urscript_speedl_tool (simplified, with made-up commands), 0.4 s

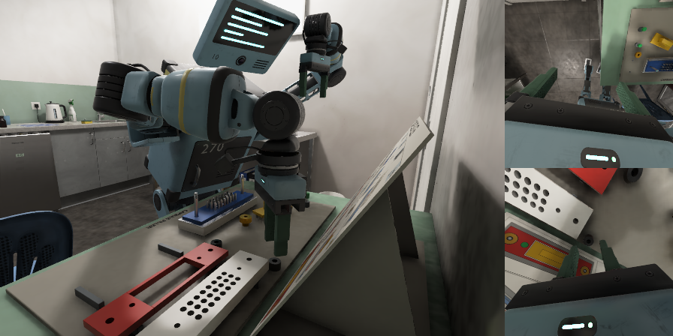R 42 222 415, 0 100 1, -25 -1 97, 40. L 204 -40 939, 0 100 0, -71 0 -70, 110. Base. Camera 282, 0 23 97, 100 -2 0

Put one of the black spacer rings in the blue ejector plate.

right: speedl(in_tool([0.000, -0.001, 0.003, 0.00, 0.00, 0.00]), a=5)
right: rq_move(163)
left: speedl(in_tool([0.000, 0.000, 0.000, 0.00, 0.00, 0.00]), a=5)
left: rq_move(0)
set_base([0.000, 0.000, 0.000])
